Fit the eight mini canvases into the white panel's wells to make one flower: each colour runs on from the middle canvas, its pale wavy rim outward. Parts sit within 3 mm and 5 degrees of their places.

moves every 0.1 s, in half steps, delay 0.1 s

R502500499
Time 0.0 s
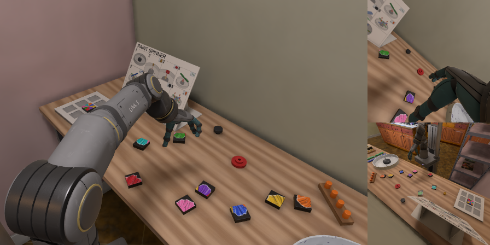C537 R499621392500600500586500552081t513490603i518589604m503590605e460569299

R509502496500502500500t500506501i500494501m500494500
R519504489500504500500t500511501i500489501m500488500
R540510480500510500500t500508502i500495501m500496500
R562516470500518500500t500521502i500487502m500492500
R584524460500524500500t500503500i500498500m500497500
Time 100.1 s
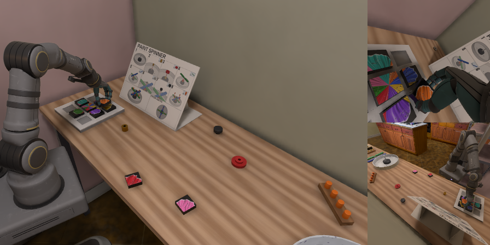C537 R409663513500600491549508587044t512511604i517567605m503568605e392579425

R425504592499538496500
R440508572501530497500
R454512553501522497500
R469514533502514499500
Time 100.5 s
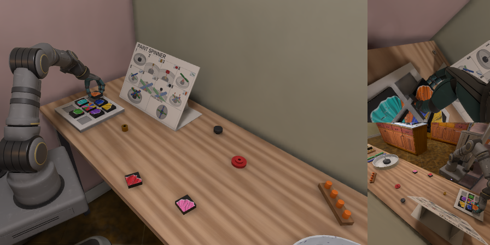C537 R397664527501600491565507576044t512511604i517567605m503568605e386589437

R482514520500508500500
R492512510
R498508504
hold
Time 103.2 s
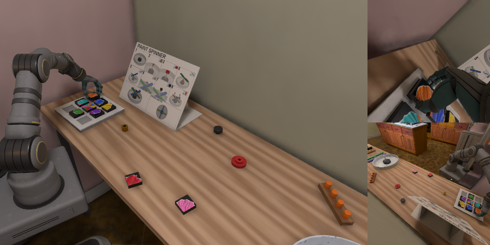C537 R394670531501600491569506572044t512511604i517567605m503568605e384593441

R502508499513500501500
R502508496517500500500
R501506494516500501500
R499502496
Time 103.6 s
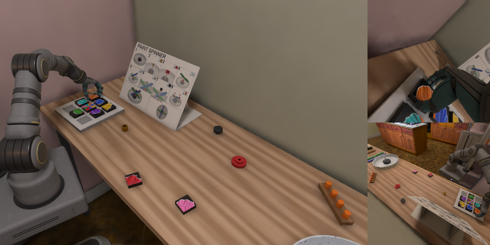C537 R394671531501600498569501572044t512511604i517567605m503568605e382592439

hold
hold
hold
hold
R502500499
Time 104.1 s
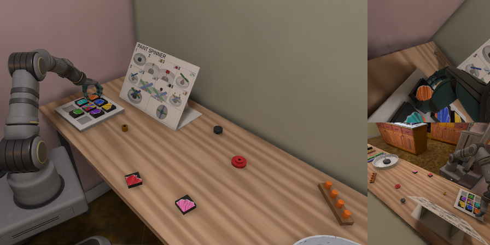C537 R394672531500600500569500572044t512511604i517568605m503568605e382591439

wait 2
Rt500508499i500495499m500497499
R502498499t500501500i500500501m500499500
R503498501502500499500t500499500i500501500m500501500
Rt500498500i500502500m500502500
R503496501t500498500i500502500m500502500
R503494501500500500500t500498500i500502500m500502500
R502484499
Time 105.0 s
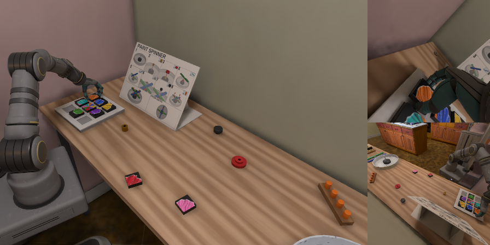C537 R394671531501600501569499572050t512508604i517570606m503570605e382591439

R503474498
R514462493t501500500
R530458487
R556464472500502500500
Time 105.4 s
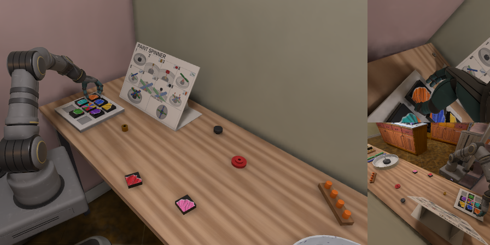C537 R395668531501600501569499572051t512508604i517571606m503571605e383590438

R580474457
R603484444500504500500
R619492433500506500500
R628496425
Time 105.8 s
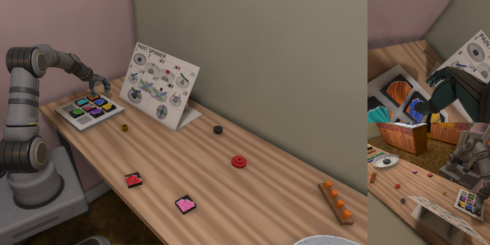C537 R409663523501600501571499571051t512508604i517571606m503571605e388583431

R629498416498506501500
R626500411498506501500
R624500408
R622500405500506500500
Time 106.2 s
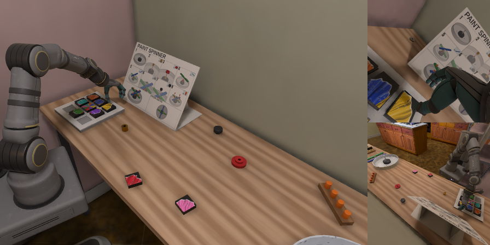C537 R429663510500600501573499569051t512508604i517571606m503571605e394578423

R618498400
R613498396500506500500
R610498391500506500500
R605500387500506500500
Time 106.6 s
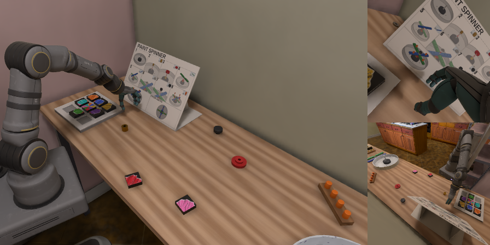C537 R448663494500600501575499567051t512508604i517571606m503571605e398575415

R602500384500506500500
R599500382
R593498378500506500500
R590498376
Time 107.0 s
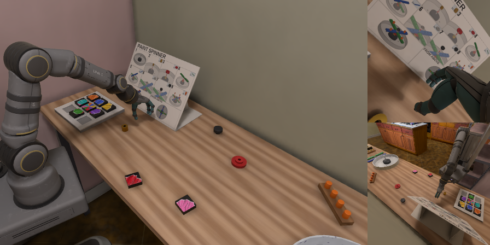C537 R462663478500600501576499565051t512508604i517571606m503571605e402573409

R586498371497506499500
R582500369
R578500367497506499500
R574500364
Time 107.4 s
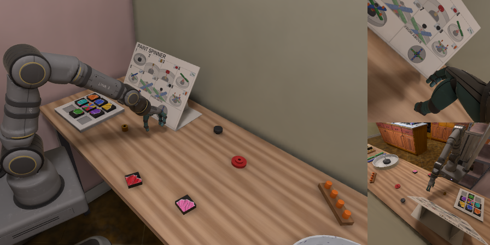C537 R475663458500600500578500563051t512508604i517571606m503571605e405572400

R572498361500506500500
R567500357e520504433
R563500355500506500500e519506432
R558500354e515508434
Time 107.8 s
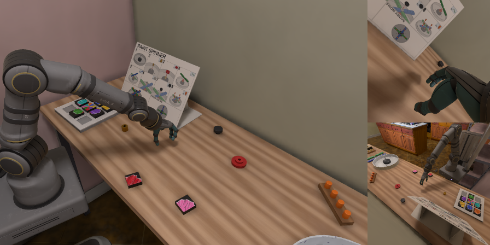C537 R487664434500600500580500560051t512508604i517571606m503571605e409573388

R555498353500506500500e512510436
R549498352
R547500352500506500500
R542502353
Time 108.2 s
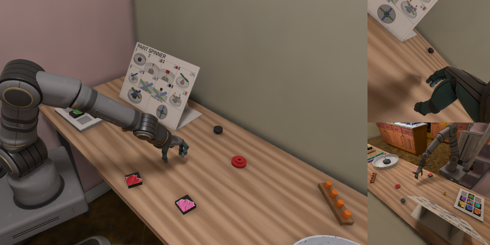C537 R495663411500600501581500558051t512508604i517571606m503571605e411575378

R540504354500504500500
R534508363499504498500
R528514374
R520516399499504498500
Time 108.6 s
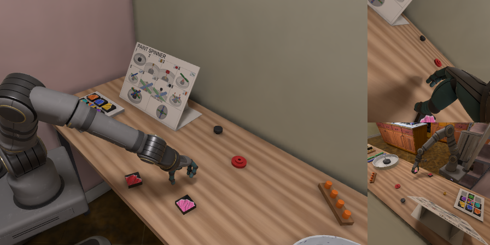C537 R500664391500600501582499557051t512508604i517571606m503571605e413577371

R516516424
R509514450
R506510469498502501500
hold
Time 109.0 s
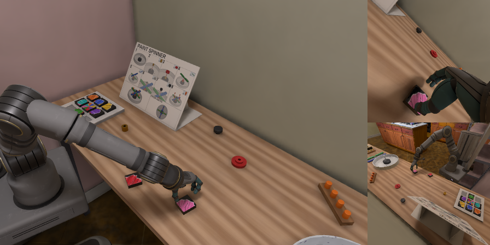C537 R503667378501600500583499555051t512508604i517571606m503571605e415581364

hold
R502502499
hold
hold
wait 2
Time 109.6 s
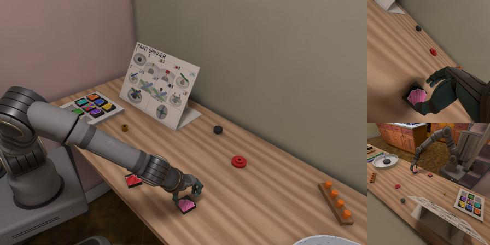C537 R503667378500600500584500555051t512508604i517571606m503571605e415581364

hold
R499500503
hold
R499500503
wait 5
R501510502t500497500i500503500m501503500
R501522502
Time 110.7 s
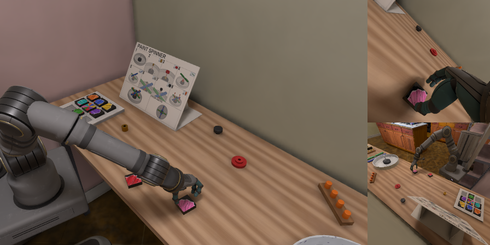C537 R503667378500600500584500555051t512508604i517571606m503571605e415581364

R501534502
R501538502m500501500
R501534502
R501526502
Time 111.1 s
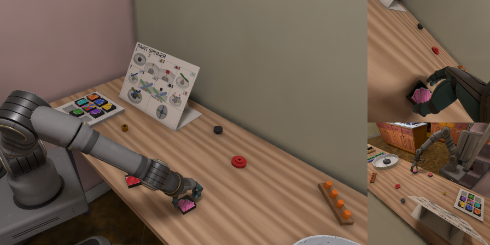C537 R503673378500600500583500555056t512505604i517574606m504574605e417583362

hold
hold
hold
hold
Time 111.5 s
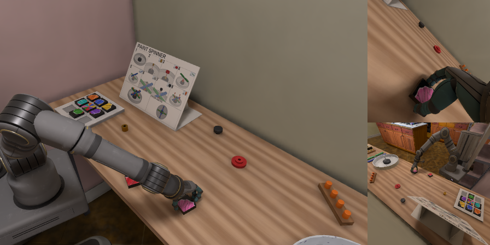C537 R503675378500600500584500555056t512505604i517574606m504574605e418584362

Rt500503500i500499500m500497500
Rt500505500i500493500m500495500
Rt500505500i500491500m500495500
Rt500505500i500497500m500495500
Rt500505500i500496500m500495500
Rm500499500
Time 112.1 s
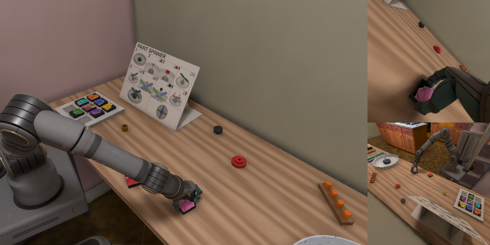C537 R503675378500600500584500555047t512509604i517568606m504569606e418584362

Rt501510499i500493499m500498499
Rt501516498i500491498m500496498
hold
R500492500t501516498i500489498m500494499
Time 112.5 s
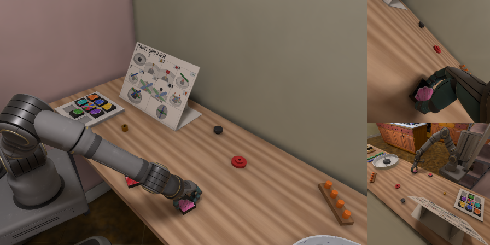C537 R503675378500600500584500555045t513510604i518567605m504568605e418584362

R501484502500498500500i500489499
R496470512500496500500
R491458530500492500500
R481448557500486500500
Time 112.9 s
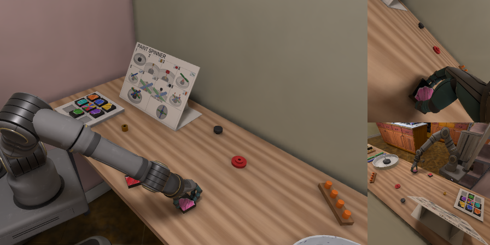C537 R503672379500600500583500556044t513510604i518566605m504567605e416582363

R472446582500478500500
R461456606500472500500
R454470624502466499500
R446484634502464499500
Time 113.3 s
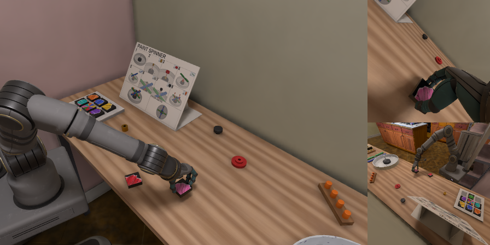C537 R498664392501600500576500565044t513510604i518566605m504567605e412577369

R441492637501462497500
R437496635499460498500
R432500634499460498500
R428500632500460500500
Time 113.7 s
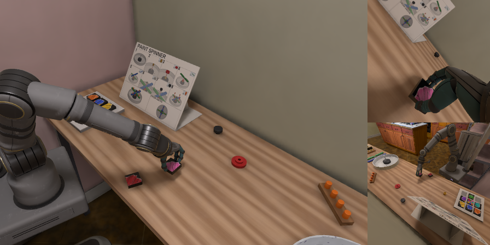C537 R489663413502600500561499579044t513510604i518566605m504567605e410575375

R424500630500460500500
R422498626502460499500
R418498624501458497500
R413500620499458498500
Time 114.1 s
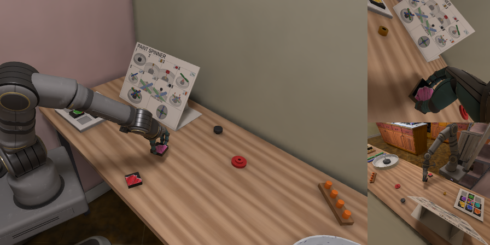C537 R479663431503600500545499590044t513510604i518566605m504567605e409574378

R409500618499458498500
R404500614499458498500
R401498611499458498500
R398498606499458498500
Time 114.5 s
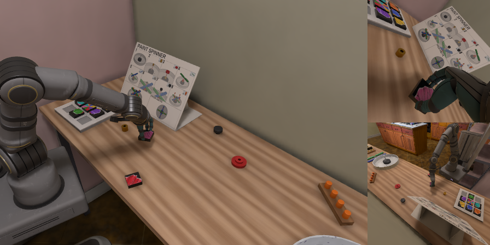C537 R462663453504600500520499598044t513510604i518566605m504567605e409573384

R394500604499458498500
R390500602499458498500
R387500597499458498500
R383498592499458498500
